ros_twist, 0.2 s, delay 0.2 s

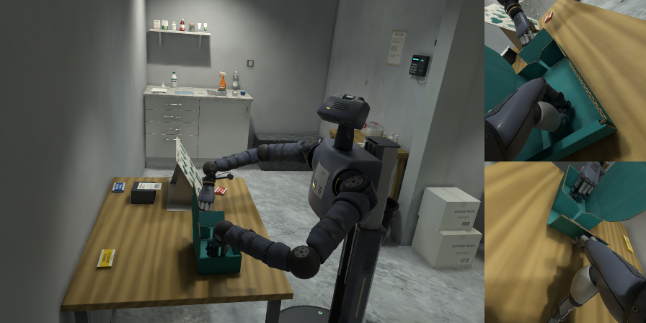R 528 -274 22, 0 0 -100, 16 99 0, 96, tips 15 -37 106, 21 129 107, 4 130 109, -12 131 104, -30 124 85. L 503 82 16, 1 -1 -100, -5 100 -1, 0, tips 12 -43 121, 23 -47 124, 3 -49 124, -13 -51 122, -28 -53 109. Base. Camera 654 1284 861, -16 -93 -34, -99 14 8

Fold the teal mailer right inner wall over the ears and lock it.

right_twist: {linear: {x: 0.015, y: 0.059, z: 0.077}, angular: {x: -0.01, y: 0.00, z: 0.24}}
right_gripper: {position: 0.096}
right_thumb: {thumb_x: 0.000, thumb_y: 0.000, thumb_z: 0.000}
right_index: {index_x: 0.000, index_y: 0.000, index_z: 0.000}
right_middle: {middle_x: 0.000, middle_y: 0.000, middle_z: 0.000}
right_ring: {ring_x: 0.000, ring_y: 0.000, ring_z: 0.000}
right_little: {little_x: 0.000, little_y: 0.000, little_z: 0.000}
left_twist: {linear: {x: 0.000, y: 0.000, z: 0.000}, angular: {x: 0.00, y: 0.00, z: 0.00}}
left_gripper: {position: 0.000}
left_thumb: {thumb_x: 0.000, thumb_y: 0.000, thumb_z: 0.000}
left_index: {index_x: 0.000, index_y: 0.000, index_z: 0.000}
left_middle: {middle_x: -0.001, middle_y: -0.005, middle_z: -0.001}
left_ring: {ring_x: 0.000, ring_y: 0.000, ring_z: 0.000}
left_little: {little_x: 0.000, little_y: 0.000, little_z: 0.000}
cmd_vel: {linear: {x: 0.000, y: 0.000}, angular: {z: 0.00}}
